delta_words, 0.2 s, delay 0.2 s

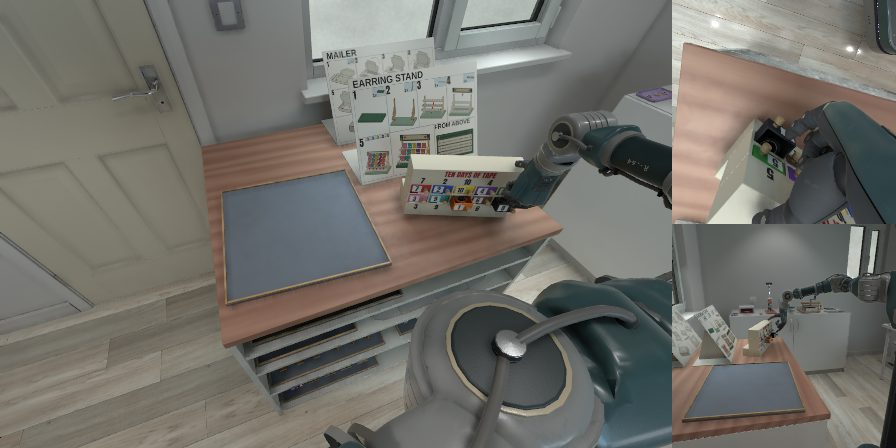R 435 470 551, 4 57 82, -3 82 -57, 57, tips 15 -2 124, 15 96 126, 7 43 74, -10 40 66, -21 39 60. Base. Head -50 48. Camera 1424, 0 74 67, 100 0 0

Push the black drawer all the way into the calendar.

R down 21 near 1 tipaway 3 close 1t500500500i500500500m500500500r500500500l500500500 B500500500
